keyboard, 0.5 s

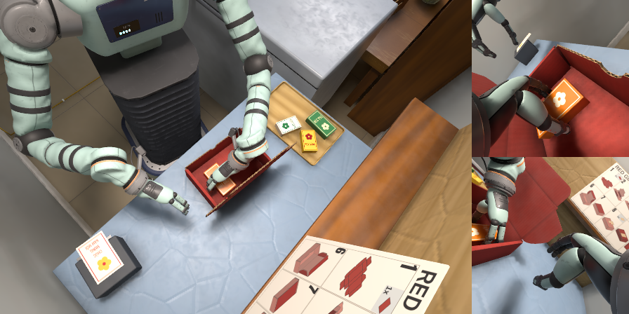R -92 767 155, 33 93 -18, 82 -37 -43, 51, tips 12 7 104, 18 72 105, 3 72 105. L 28 876 258, 0 100 0, 76 0 65, 67, tips 13 0 105, 18 -79 106, 3 -79 105. Base. Camera 903, 9 93 36, 100 -9 0

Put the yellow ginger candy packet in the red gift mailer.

L> d10 r69 w12
